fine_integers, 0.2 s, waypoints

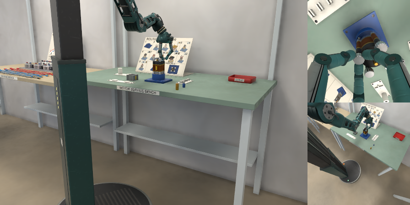R 516 291 1001, 0 0 -100, -88 48 0, 16, tips 0 -16 151, 14 8 151, -15 8 151. Base. Camera -300 -1185 1166, 43 86 -26, 89 -45 0
51609,29118,100073,16014,-27009,-46,1609,0,-1582,15118,1413,816,15143,-1463,845,15135,0,0,0

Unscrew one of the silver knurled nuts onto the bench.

51552,29062,100081,22532,-21834,-32,137,0,-654,14612,103,89,14421,-71,50,14352,-1,-1,-3
